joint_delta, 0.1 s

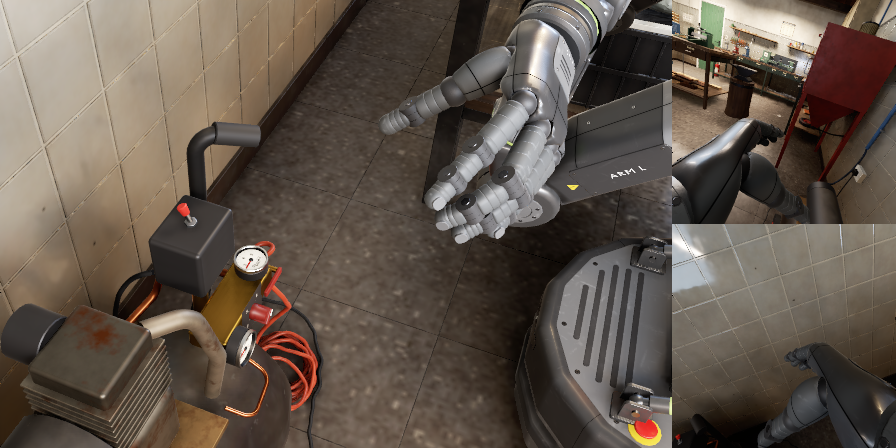R joints 58 20 -25 144 11 -95 90, 550 -84 808, 50 67 -54, 85 -51 15, 96, tips 15 -12 123, 21 106 124, 4 106 125, -13 107 122, -28 104 102. L joints 66 -7 18 144 -70 -91 52, 428 474 874, 65 57 -51, 55 -81 -21, 96, tips 15 12 123, 21 -106 124, 4 -106 125, -13 -107 122, -28 -104 102. Torso joints 45. Camera 356 873 1211, 22 -66 -72, -93 -36 5

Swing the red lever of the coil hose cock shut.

R523492504509505477499500 L529507495501488488484500i500500500m500500500 T479
